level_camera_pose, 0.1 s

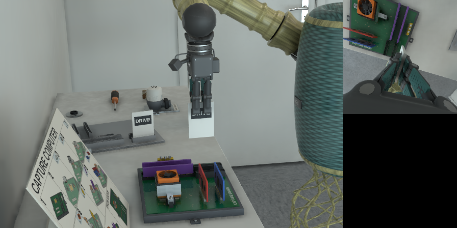R 64 431 1366, 0 100 1, -14 -1 99, 6. Camera 626, -1 31 95, 100 3 0
R516608591500600501486499599006

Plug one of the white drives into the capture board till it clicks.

R519616587500600500488500599000
